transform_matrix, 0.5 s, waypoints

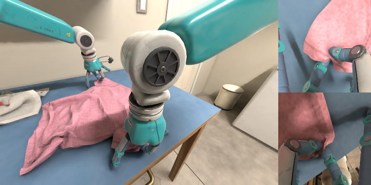R 295 -1 12, 1 0 -100, -83 -56 -1, 0, tips 0 -15 121, 81 0 120, 0 -2 122, -76 0 122. L 648 259 44, 33 5 -94, -43 -88 -20, 0, tips 0 17 121, 85 0 117, 0 4 122, -76 0 122. Base. Head 3 32. Camera 166 4 254, 85 4 -52, 5 -100 0
right matrix: 0.558 -0.830 0.007 0.295 -0.830 -0.558 0.005 -0.001 0.000 -0.008 -1.000 0.012; gripper: 0.000; thumb: 0.000 -0.015 0.121; index: 0.081 0.000 0.120; middle: 0.000 -0.002 0.122; ring: -0.076 0.000 0.122
left matrix: 0.838 -0.432 0.334 0.648 -0.475 -0.878 0.055 0.259 0.270 -0.205 -0.941 0.044; gripper: 0.000; thumb: 0.000 0.017 0.121; index: 0.085 0.000 0.117; middle: 0.000 0.004 0.122; ring: -0.076 0.000 0.122
base: 0.000 0.000 0.000
head: 0.050 0.551

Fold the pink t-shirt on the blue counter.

right matrix: 0.559 -0.829 0.005 0.286 -0.829 -0.559 0.006 -0.013 -0.002 -0.008 -1.000 0.026; thumb: 0.000 0.007 0.106; index: 0.085 0.000 0.117; middle: 0.000 -0.032 0.090
left matrix: 0.838 -0.432 0.334 0.650 -0.475 -0.878 0.055 0.255 0.270 -0.204 -0.941 0.046; thumb: 0.000 -0.006 0.106; index: 0.086 0.000 0.117; middle: 0.000 0.036 0.089
head: 0.048 0.551
